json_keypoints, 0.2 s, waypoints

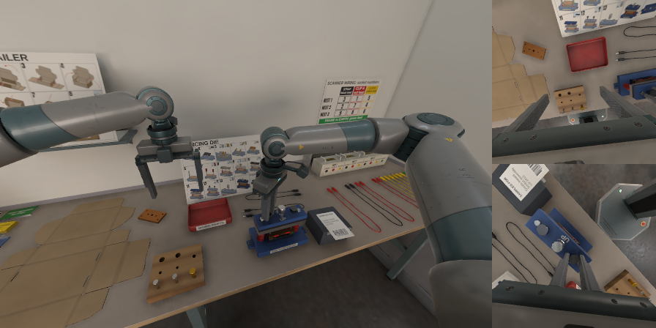R 513 -189 950, 0 0 -100, -64 77 0, 24. L 586 89 1047, 0 0 -100, 0 -100 0, 128. Base. Camera 145 -22 1376, 84 -20 -50, -24 -97 0
{"right": {"points": [512.7, -188.4, 1070.2, 527.2, -205.9, 950.3, 499.0, -171.8, 950.1]}, "left": {"points": [586.5, 88.9, 1166.8, 586.3, 15.1, 1046.7, 586.1, 163.1, 1046.9]}, "base": [0.0, 0.0, 0.000]}

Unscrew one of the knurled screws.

{"right": {"points": [512.2, -188.4, 1070.2, 523.1, -214.3, 950.3, 501.5, -163.4, 950.1]}, "left": {"points": [586.1, 88.5, 1166.9, 586.1, 14.7, 1046.8, 585.9, 162.7, 1047.0]}, "base": [-0.1, 0.1, 0.000]}
